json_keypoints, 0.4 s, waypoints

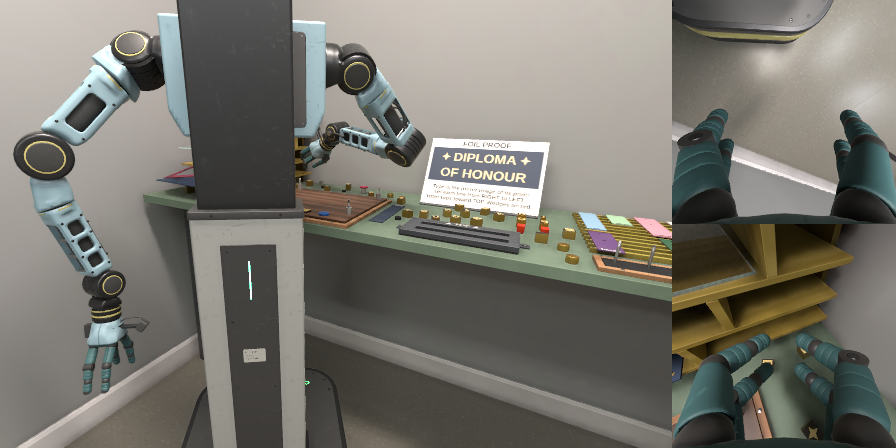R 595 -157 913, 72 42 -55, 50 -86 0, 25, tips 18 -21 131, 19 20 131, -19 19 131, -19 -20 131. L -41 358 480, -19 0 -98, -98 0 19, 112, tips 19 66 131, 19 -66 131, -19 -66 131, -19 66 131. Base. Camera -804 -84 1074, 95 -13 -29, -13 -99 2
{"right": {"points": [507.9, -207.7, 978.6, 583.3, -137.6, 912.9, 605.9, -176.5, 912.7], "thumb": [18.5, -21.4, 131.0], "index": [18.6, 19.8, 130.7], "middle": [-18.6, 19.5, 130.9], "ring": [-18.6, -20.0, 131.0]}, "left": {"points": [-18.5, 357.6, 597.5, -105.7, 357.5, 491.9, 23.7, 357.8, 467.3], "thumb": [18.6, 66.1, 131.1], "index": [18.6, -66.1, 131.0], "middle": [-18.6, -66.1, 131.0], "ring": [-18.6, 66.1, 131.0]}, "base": [0.0, 0.0, 0.000]}

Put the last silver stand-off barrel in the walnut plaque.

{"right": {"points": [576.6, -235.3, 931.1, 665.2, -182.5, 865.2, 679.6, -228.5, 865.4], "thumb": [18.5, -22.3, 131.2], "index": [18.6, 21.9, 131.4], "middle": [-18.6, 21.6, 131.6], "ring": [-18.6, -22.4, 131.5]}, "left": {"points": [-18.6, 357.4, 597.5, -105.7, 357.4, 491.9, 23.7, 357.7, 467.4]}, "base": [-0.2, -0.2, 0.000]}
